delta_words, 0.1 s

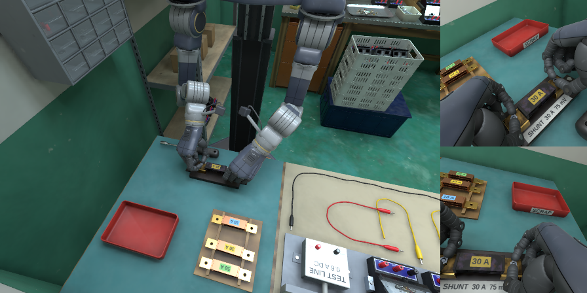R -64 595 416, 30 93 -21, -58 1 -82, 0, tips 18 35 106, 19 56 107, 7 43 72, -10 40 64, -21 39 58. L 30 594 390, -30 93 22, 58 -1 82, 0, tips 18 -35 106, 19 -56 108, 7 -43 72, -10 -40 64, -21 -39 58. Base. Camera 633, 0 77 64, 100 0 0

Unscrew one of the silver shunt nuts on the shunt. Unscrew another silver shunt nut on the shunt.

R right 1 ccw 24t500507497i501493497m500500497r500500497l501501498 L right 0 ccw 24t500493497i501508496m500500497r500500497l501500498 B500500500
